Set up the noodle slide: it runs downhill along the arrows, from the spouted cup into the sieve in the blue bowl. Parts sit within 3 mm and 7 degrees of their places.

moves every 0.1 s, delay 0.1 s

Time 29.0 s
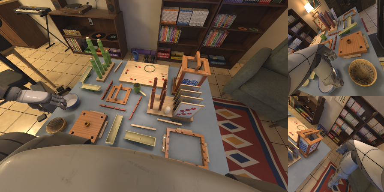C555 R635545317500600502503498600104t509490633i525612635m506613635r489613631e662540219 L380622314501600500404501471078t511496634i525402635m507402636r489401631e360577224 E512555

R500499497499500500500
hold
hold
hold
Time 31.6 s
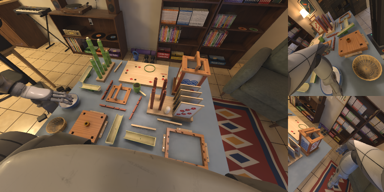C555 R635545316500600500503500600104t509490633i525612635m506613635r489613631e661539219 L379622321502600500401502485104t506535618i525364618m507364619r489363615e357576235 E512555

L496504529500518499500t500498501i500503502
L496505527500517499500t500501499i500501500
L497508523500514499500t500499501
L498514513500508499500
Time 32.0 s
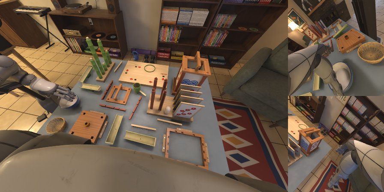C555 R635545315500600500503500600104t509490633i525612635m506613635r489613631e661539218 L377625333505600499401505512104t506532620i525368622m507367622r489366618e356575255 E512555

L499515504501503500500t500499502
L500508499
hold
L501499499
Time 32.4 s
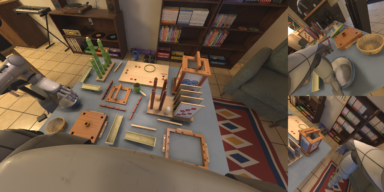C555 R635545315500600500503500600104t509490633i525612635m506613635r489613631e662539218 L376630337506600499402506520104t506531622i525368621m507367622r489366618e358577261 E512555

hold
hold
hold
L499500499
